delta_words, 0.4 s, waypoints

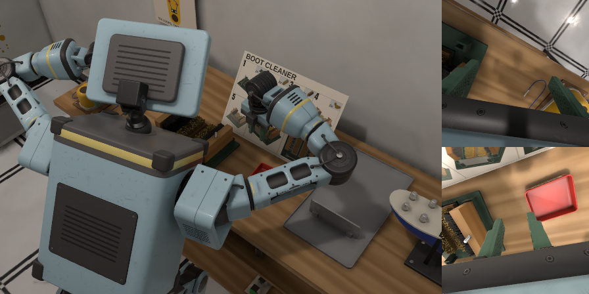R 87 1021 1036, -2 100 9, 71 8 -70, 36. L -409 1009 1169, 0 100 -1, -91 0 43, 110. Base. Camera 1955, -2 72 69, 100 3 0

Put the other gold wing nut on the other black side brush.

R right 131 down 9 near 72 tipaway 1 cw 12 tipleft 1 L right 0 tipaway 0
